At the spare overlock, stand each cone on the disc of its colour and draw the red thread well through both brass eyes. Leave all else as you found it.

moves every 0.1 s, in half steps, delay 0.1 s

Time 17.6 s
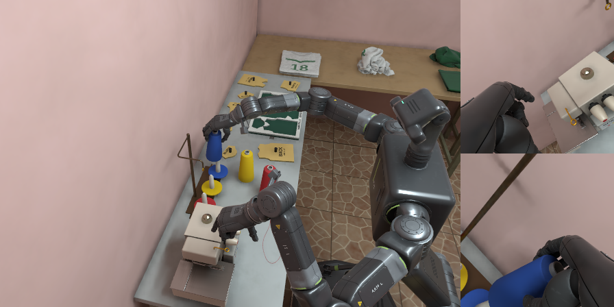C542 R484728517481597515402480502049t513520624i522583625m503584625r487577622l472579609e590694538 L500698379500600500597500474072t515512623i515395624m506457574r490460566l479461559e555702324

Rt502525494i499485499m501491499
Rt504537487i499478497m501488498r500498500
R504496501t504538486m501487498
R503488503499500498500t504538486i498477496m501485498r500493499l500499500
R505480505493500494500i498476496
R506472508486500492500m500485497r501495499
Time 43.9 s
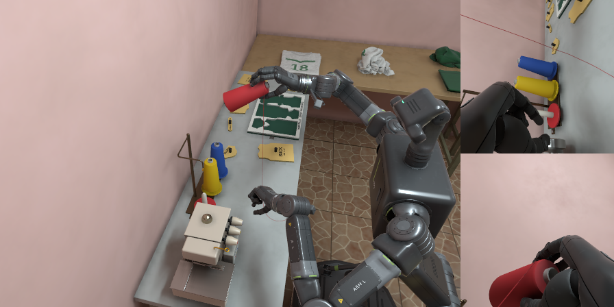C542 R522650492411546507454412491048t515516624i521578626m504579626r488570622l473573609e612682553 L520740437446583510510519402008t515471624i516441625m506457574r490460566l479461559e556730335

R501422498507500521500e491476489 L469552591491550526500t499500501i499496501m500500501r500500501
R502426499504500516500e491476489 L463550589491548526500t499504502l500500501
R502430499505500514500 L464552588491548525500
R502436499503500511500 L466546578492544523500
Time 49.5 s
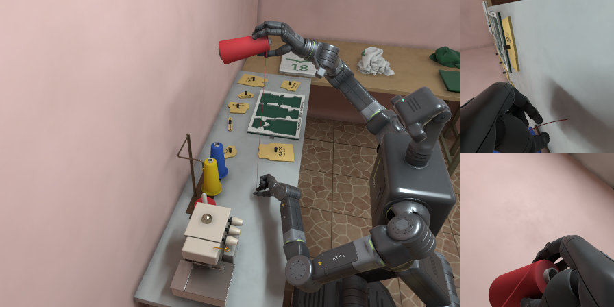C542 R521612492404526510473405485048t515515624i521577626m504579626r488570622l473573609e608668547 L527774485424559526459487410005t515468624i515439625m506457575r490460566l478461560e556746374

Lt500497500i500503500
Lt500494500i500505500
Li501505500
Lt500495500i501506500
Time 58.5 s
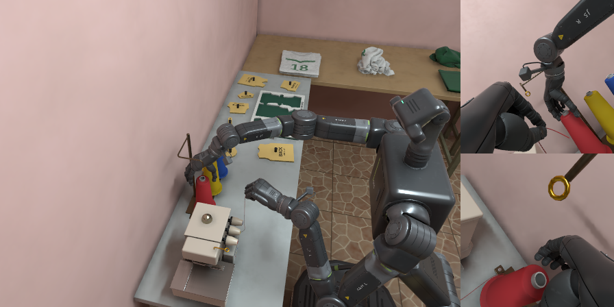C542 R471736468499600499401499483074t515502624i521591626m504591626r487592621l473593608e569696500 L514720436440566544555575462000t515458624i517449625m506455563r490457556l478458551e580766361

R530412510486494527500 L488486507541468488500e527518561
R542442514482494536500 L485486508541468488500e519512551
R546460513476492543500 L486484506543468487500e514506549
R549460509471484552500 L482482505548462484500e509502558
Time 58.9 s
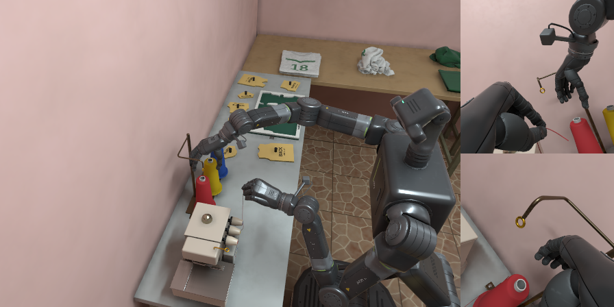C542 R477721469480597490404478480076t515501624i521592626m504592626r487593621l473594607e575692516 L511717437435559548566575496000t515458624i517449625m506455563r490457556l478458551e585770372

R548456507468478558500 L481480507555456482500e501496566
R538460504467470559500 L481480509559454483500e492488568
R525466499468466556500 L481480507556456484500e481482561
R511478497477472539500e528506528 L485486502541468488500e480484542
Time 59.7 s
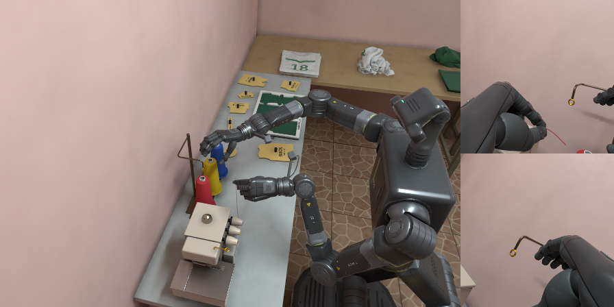C542 R483709468441564451440424474076t515501624i521592626m504592626r488593621l473594607e592698540 L504712439423544547564547561000t515458624i517449625m506455563r490457556l478458551e582766391

R503492503494488513500e496456493 L498494501514490495500e488490513
R501492498494488513500e492486492 L495494503514490495500e488488513
R499492496491486516500e489500489 L493492502518486495500e483484518
R493484494486476529500e477514477 L489488503534474489500e468470533
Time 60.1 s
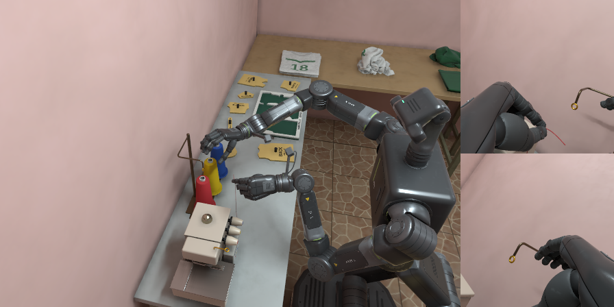C542 R483707469440556443449418473076t515501624i521592626m504592626r488593621l473594607e591687539 L503711440421542545560538570000t515458624i517449625m506455563r490457556l478458551e580764393

R491482494481464540500 L484482506550462485500e452452545
R492480492478462542500 L479478509559456483500e445436551
R494484492482466536500 L477478508557456482500e443428549
R500488494488480522500 L473478507548462484500e448430540
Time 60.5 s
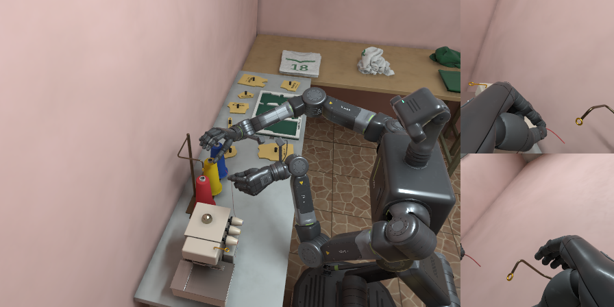C542 R481703468443532424477405476076t515501624i521592626m504592626r488593621l473594607e585692532 L499707441414536537541505591000t515458624i517449625m506455563r490457556l478458551e572755401

R504492495495492509500 L471478507537472487500e451436526
L469482506522484494500e457448507
R503496497 L474486505e465464492
L483492502e480480490
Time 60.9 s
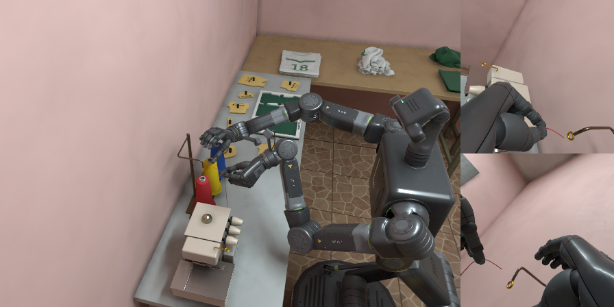C542 R482702467446526420485403478076t515501624i521592626m504592626r488593621l473594607e581695527 L492704443411535530525482595000t515458624i517449625m506455563r490457556l478458551e562743407

hold
hold
L503498497500500500500
hold
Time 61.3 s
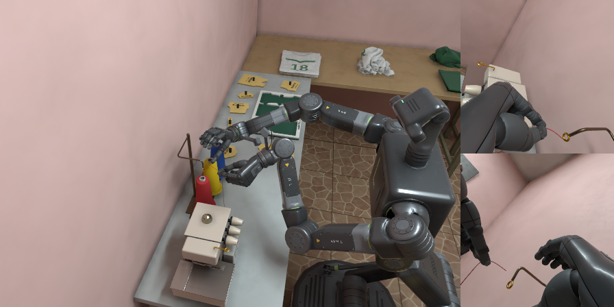C542 R481702467446526420485403478076t515501624i521592626m504592626r488593621l473594607e581695527 L491703443411535530525482595000t515458624i517449625m506455563r490457556l478458551e559741405

hold
hold
R501498496 L501498496
L502498494
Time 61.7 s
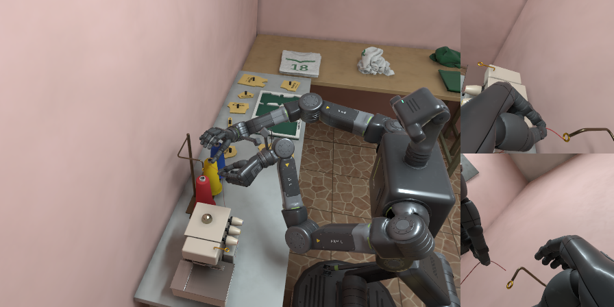C542 R481702467446526420485403478076t515501624i521592626m504592626r488593621l473594607e581695527 L491703443411535530525482595000t515458624i517449625m506455563r490457556l478458551e559741405

hold
hold
hold
hold
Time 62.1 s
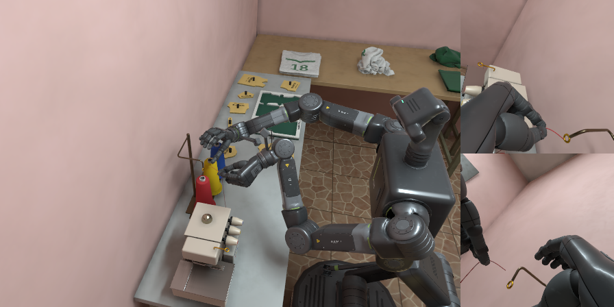C542 R481702467446526420485403478076t515501624i521592626m504592626r488593621l473594607e581695527 L491703443411535530525482595000t515458624i517449625m506455563r490457556l478458551e560741405

hold
Rt500497500i499503500m500493498r500497500
Rt500493500i497508500m500469486r500481496l501488503
Rt500489499i495511499m501457468r501457478l505460497
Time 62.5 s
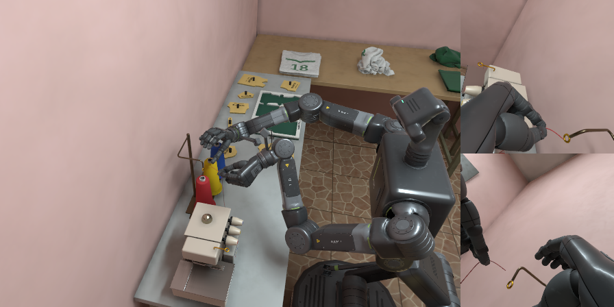C542 R481702467446526420485403478076t515500624i521594626m504588625r488591621l473594607e581695527 L491703443411535530525482595000t515458624i517449625m506455563r490457556l478458551e560741405

Rt500490499i495510498m502462456r502452455l507445474
Rr502468452l505459455
Rt500497499m501494483l502484457
Rm501498493l499500476
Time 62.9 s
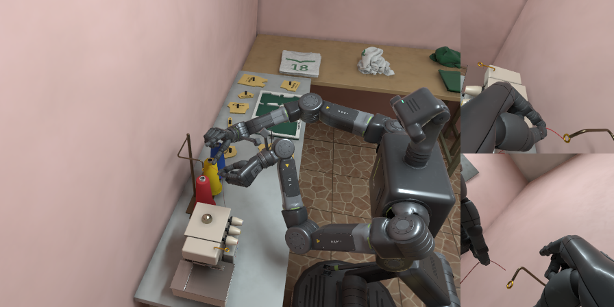C542 R481702467446526420485403478071t515489623i516605624m506544581r489540574l479537575e581695527 L491703443411535530525482595000t515458624i517449625m506455563r490457556l478458551e559741405

Rm500500495r500500495l500502493
Rm500500496r500500498l500501497
Rl501500498
hold
hold
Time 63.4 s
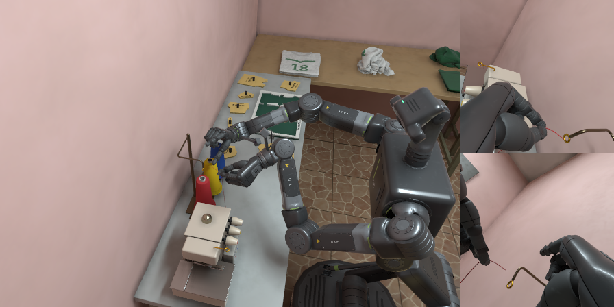C542 R481702467446526420485403478072t515488623i515606624m506544575r490540566l478539560e581695527 L491703443411535530525482595000t515458624i517449625m506455563r490457556l478458551e559741405

Rr500501500
hold
hold
hold
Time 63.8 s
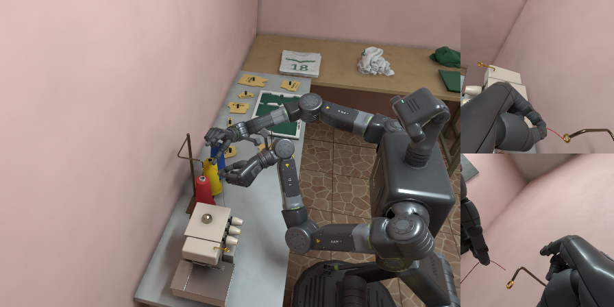C542 R481702467446526420485403478072t515488623i515606624m506544574r490540566l479539560e581695527 L491703443411535530525482595000t515458624i517449625m506455563r490457556l478458551e559741405

hold
hold
hold
hold
hold
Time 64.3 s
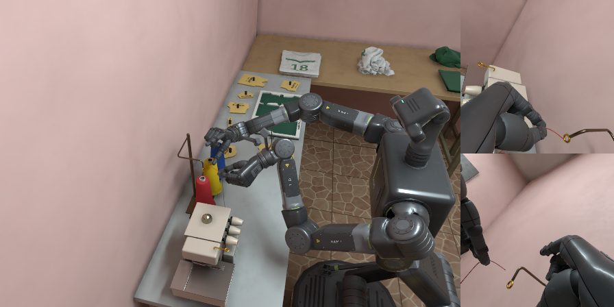C542 R481702467446526420485403478072t515488623i515606624m506544574r490540566l479539560e581695527 L491703443411535530525482595000t515458624i517449625m506455563r490457556l478458551e559741405

hold
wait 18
Rt500504501i500499500 L495502496e494498492
Rt500512502i500494502 L489508495e490498485
Rt500517501i499489501 L484512491e487498480
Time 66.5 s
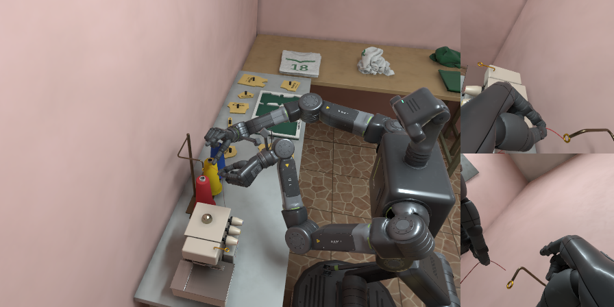C542 R481702467446526420485403478071t515489623i516605624m506544574r490540566l479539560e581695527 L491704443411535530525482595000t515458624i517449625m506455563r490457556l478458551e559741405

Rt500515501i500485501 L482514491e489498478
Rt500511500i500488500 L483510493e489496480
Rt500511500i500489500 L485508496e490492485
Rt500514500i500488500 L487504503e488490491
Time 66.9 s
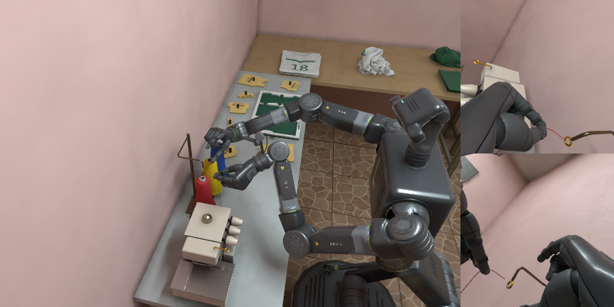C542 R481702467446526420485403478046t515506625i515590625m506544574r490540566l479539560e581695527 L487706442411535530525482595000t515458624i517449625m506455563r490457556l478458551e557740401

Rt500513500i500488500 L490500506e489486495
Rt500510500i500488500 L492500508e488486497
Rt500508500i500488500 L492500508e488484497
Rt500508500i500488500 L491500512e488484499
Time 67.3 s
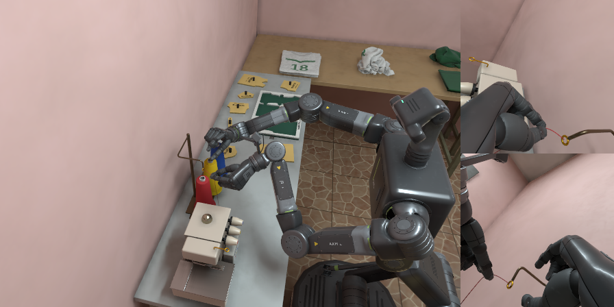C542 R481702467446526420485403478024t515521625i515576625m506544574r490540566l479539560e581695527 L484707443411535530525482595000t515458624i517449625m506455563r490457556l478458551e555738399

Rt500507500i500491500 L488498513e489482501
Rt501510498i501490498m500500499r500500499l500500499 L486500515e491482504
Rt500501500i500498500m500501500l501500500 L484498514e491480504
Rt500501499i500497499m500500501l501500500 L486498513e491480504
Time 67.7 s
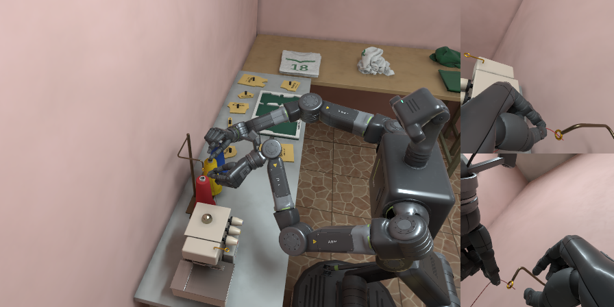C542 R481702467446526420485403478009t515530624i516563625m506543574r490540566l479539559e581695527 L481708446411535529525482595000t515458624i517449625m506455563r490457556l478458551e553735399

Rt501513495i502486495m500500499r500500498l500500499 L489496509e491482502
Rt500501500i500499500m500499500r500500501l500500501 L495498505e494488500
Rt500506499i500495499m500500499r501500500l500500499
Rt501514495i502488495m500500497r500501498l500500498
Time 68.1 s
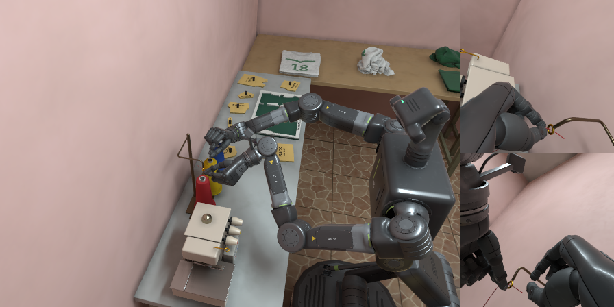C542 R481702467446526420485403478000t516538621i517553622m506543574r490540565l479539559e581695527 L479708449411535530525482595000t514458624i517449625m506455563r490457556l478458551e551731399

Rt500498501i500502501m500500501r500500501l500500501
Rt499493503i498509503r500500501l500500501
Rm500500502
hold
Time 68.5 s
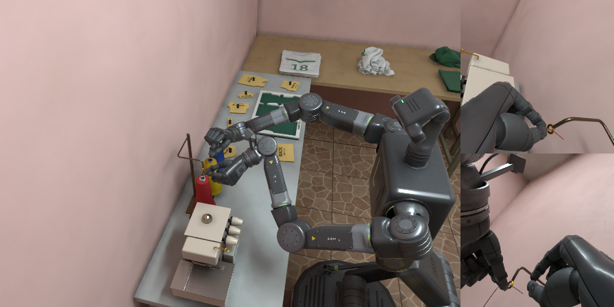C542 R481702467446526420485403478000t515537623i516556624m506543574r490540566l479539559e581695527 L479708449411535530525482595000t514458624i517449625m506455563r490457556l478458551e551731399

Rt500498500i500502500
hold
hold
R492502483499508498500
R482508468498516493500 L501496498
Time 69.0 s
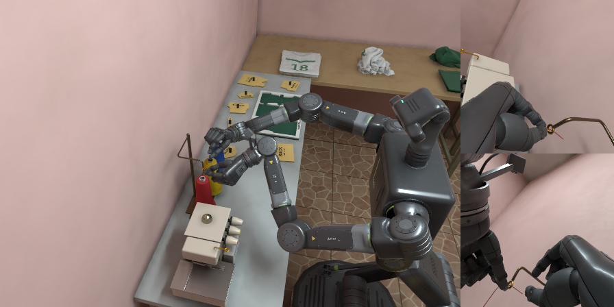C542 R481702467446526420485403478005t515532624i516561625m506544574r490540566l479539559e581695527 L479708449411535530525482595000t514458624i517449625m506455563r490457556l478458551e551731399

R473512453496520491500
R471512453496522491500
R474510458495516495500
R480510468499510498500
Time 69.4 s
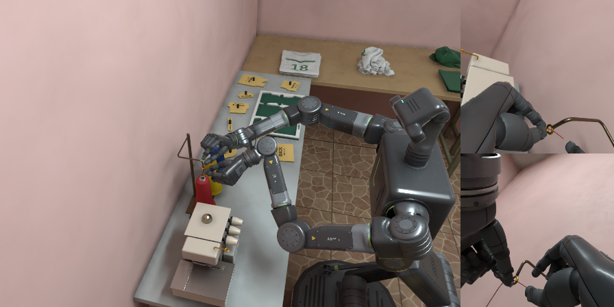C542 R476704460438527426478404483006t515532624i516561625m506544574r490540566l479539559e580698525 L478708449411535530525482595000t514458624i517449625m506455563r490457556l478458551e551731399

R485506479 L502498499
R490504485
R496500491500500500500
hold
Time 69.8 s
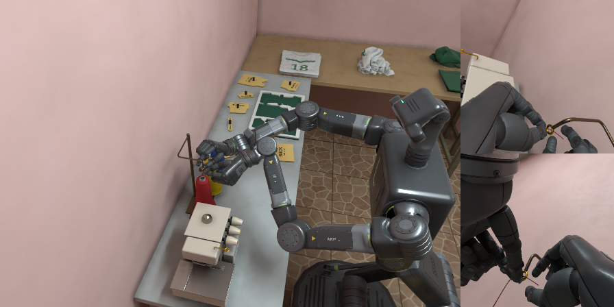C542 R472706455435528429476404485006t515532624i516561625m506544574r490540566l479539559e577701521 L478708449411535530525482595000t514458624i517449625m506455563r490457556l478458551e551731399

R502496499
Rt500505500i500496500
hold
Rt500505500
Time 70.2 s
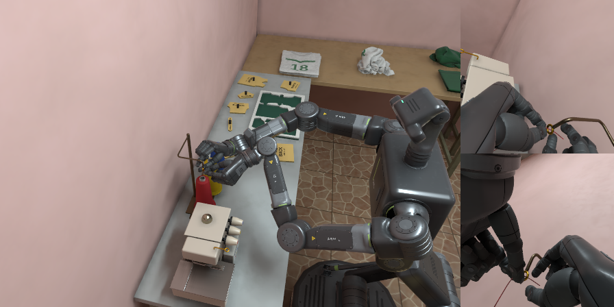C542 R472706455435528429476404485003t515534624i516560625m506544574r490540566l479539559e577701520 L479708449411535530525482595000t514458624i517449625m506455563r490457556l478458551e551731399

Rt500505500i500496500
Rt500504500i500496500
Rt500504500i500496500
Rt500504500i501495500
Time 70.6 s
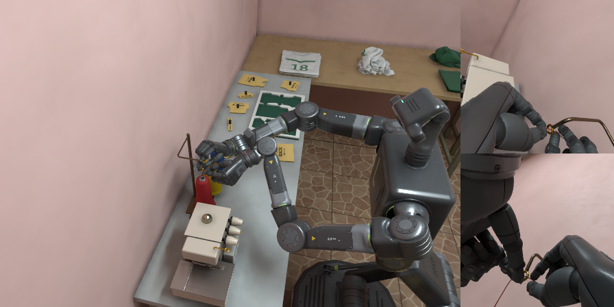C542 R472706455435528429476404485000t515539624i516555625m506543574r490540566l479539559e577701520 L478708449411535530525482595000t514458624i517449625m506455563r490457556l478458551e551731399

Rt500501500i500498500
Rt500506498i501494498m500500499r500500499l500500499
Rt501510496i502490496m500500497r500500497l501500497
Rt501510497
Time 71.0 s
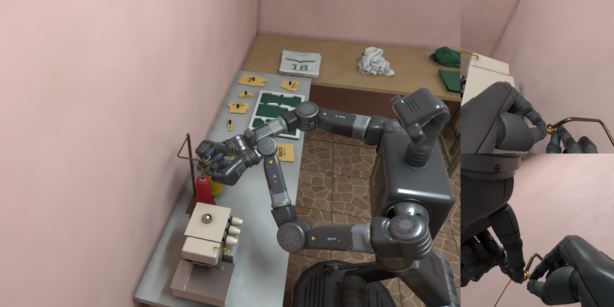C542 R472706455435528429476404485000t515542624i517552625m506544574r490540566l478539559e577701520 L478708449411535530525482595000t514458624i517449625m506455563r490457556l478458551e551731399

R500498500i501492497m500500497r500500497
R498498501m500500497r500500497l501500498
R498496501m500500497l500500498
R497496503m500500497r500500497l500500498
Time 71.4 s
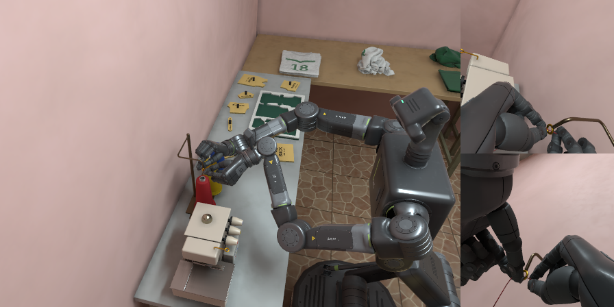C542 R471706455435528429476404485000t515542624i517552625m506544570r491540562l479539556e577701520 L478708449411535530525482595000t514459624i517449625m506455563r490457556l478458551e551731399

Rm500500497r499500497l500500498
Rm500500497l500501498
Rm500500497r500501497l500501498
Rm500500497r500501498l500501498
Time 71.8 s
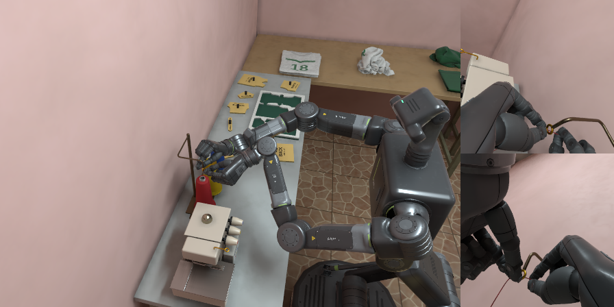C542 R471706455435528429476404485000t515542624i517552625m506544566r490540559l479540553e577701520 L478708449411535530525482595000t514459624i517450625m506455563r490457556l478458551e551731399

Li501509497
Rm500501498r500501499l500501499 Lt501495498i500504498m500500502r500501502l500501501
Lt501503499i499496500m500501507r500502506l501502505
Rr500501499l500501499 Lt501508500i498488501m500501507r500501506l500501506
Rr499501499 Lt501508500i498484502m500500506r500502508l501502507
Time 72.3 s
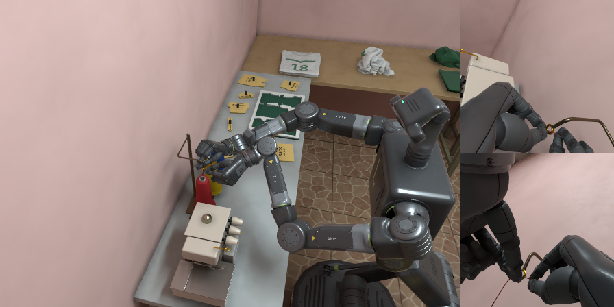C542 R471706455435528429476404485000t515542624i517552625m506545563r490541557l478541551e577701520 L478708449411535530525482595000t514461625i517451625m506456565r490458558l478459552e551731399

Lt500507500i498487499m500500506
Rr500501499 Lt500503500i499496499m500501504
Lm500500502l500500501
R504498499r500501500 L505496497i500502500m500500501
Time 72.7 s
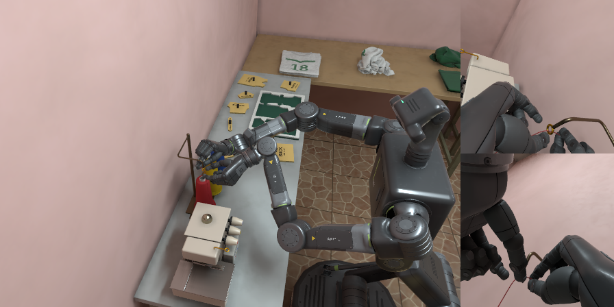C542 R471706456435528429476404485000t515542624i517552625m506545563r490542556l478542551e577701520 L478708449411535530525482595007t515469624i515437625m506456574r490460565l479461559e551731399

R506504510 L519490493i500501500e494496490
R507512527 L537484487e492498483
R518520546496500501500 L548480484496506501500
R534522559491502502500 L549480486487516503500
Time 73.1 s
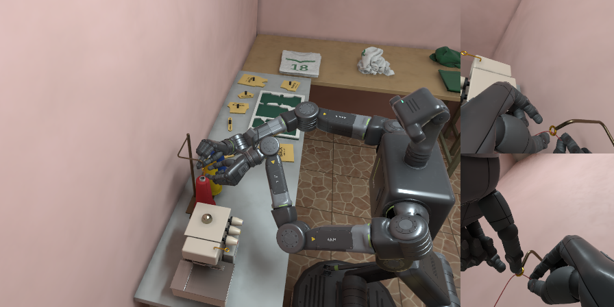C542 R471707458435528429476404485000t515542624i517552625m506545563r490543556l478542551e577701521 L482706447411535530525482595006t515469624i515438625m506457575r490460566l479461559e550731398

R554520569484502504500 L536486495472532505500
R572522571482502505500 L524490504459546507500
R583524562479502507500e561534566 L510496509450554509500e484498423
R589528547479502507500 L508498510448558509500e484490415
